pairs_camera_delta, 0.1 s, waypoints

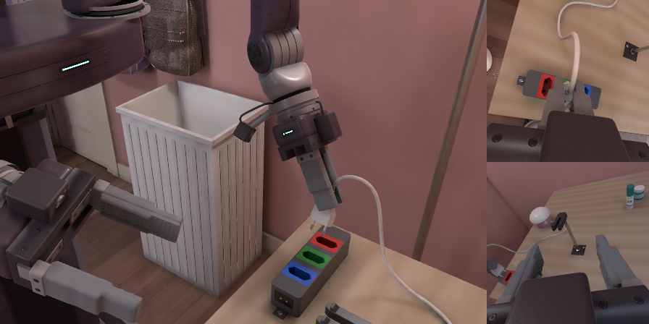R -80 85 372, 93 36 -3, -28 65 -71, 71. L 121 52 627, 34 94 2, -52 21 -83, 13. Camera 506, 0 -85 -53

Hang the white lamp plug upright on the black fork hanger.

R: position x=+4 y=-1 z=+0 rotation rx=+2.5 ry=-0.7 rz=-2.7 | L: position x=-4 y=-6 z=-10 rotation rx=-4.5 ry=-5.8 rz=+6.3 grip=-13
